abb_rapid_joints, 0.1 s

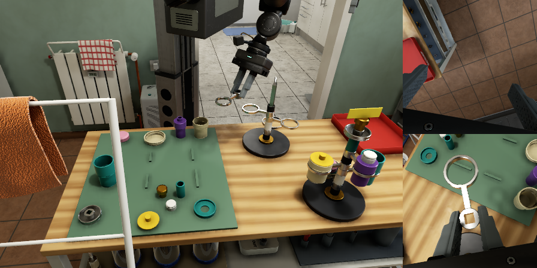R joints 116 21 -135 137 -76 11 120, 343 -346 235, -17 -50 -85, -95 32 1, 23. L joints 129 25 -127 91 -72 35 150, 563 264 392, 0 0 -100, 0 100 0, 110. Torso joints 814. Base. Camera 636 -1102 647, -40 71 -58, 87 49 0
T_ROB_R: MoveAbsJ [115.7,21.4,-135.4,136.7,-76.0,10.9,120.3], vmax, fine, tool0;
T_ROB_R: g_MoveTo 23.0;
T_ROB_L: MoveAbsJ [129.1,25.1,-126.9,90.8,-71.7,34.6,149.8], vmax, fine, tool0;
T_ROB_L: g_MoveTo 110.0;
Set_torso [813.9];
Set_base [0.0,0.0,0.0];

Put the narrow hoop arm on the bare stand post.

T_ROB_R: MoveAbsJ [121.8,14.4,-134.6,132.3,-74.2,15.4,110.3], vmax, fine, tool0;
T_ROB_R: g_MoveTo 0.0;
T_ROB_L: MoveAbsJ [129.2,25.1,-126.9,90.8,-71.7,34.7,149.8], vmax, fine, tool0;
